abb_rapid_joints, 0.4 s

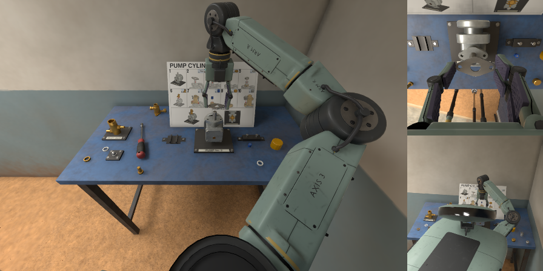R joints 33 110 -70 87 -71 110 44, 716 122 198, 0 0 -100, 29 -96 0, 64. Torso joints 558. Base. Camera 235 24 492, 70 21 -69, 29 -96 0
MoveAbsJ [32.8,109.6,-69.6,87.1,-70.5,110.2,44.3], vmax, fine, tool0;
g_MoveTo 64.3;
Set_torso [557.9];
Set_base [0.0,0.0,0.0];

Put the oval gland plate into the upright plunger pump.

MoveAbsJ [34.3,110.1,-73.5,90.2,-69.0,105.1,44.0], vmax, fine, tool0;
g_MoveTo 58.6;
